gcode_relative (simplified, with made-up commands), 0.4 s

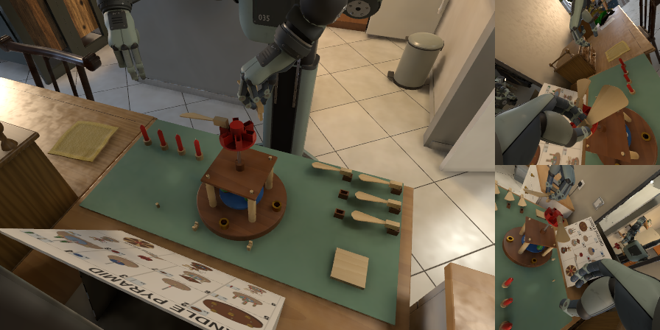R 508 -200 302, 0 0 -100, 82 57 0, 31, tips 13 18 105, 20 61 105, 5 61 105, -9 34 56. L 523 85 299, -4 -3 -100, -62 78 0, 8, tips 13 -30 104, 20 -51 105, 5 -51 105, -9 -36 47. Base. Camera 968 244 646, -61 -25 -75, -36 93 -2

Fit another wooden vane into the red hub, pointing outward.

T1 G91 G1 X0.2 Y-0.9 Z-0.2
T2 G91 G1 X10.3 Y-41.3 Z-0.2 A-0.6 B0.5 C-9.0 S0.0
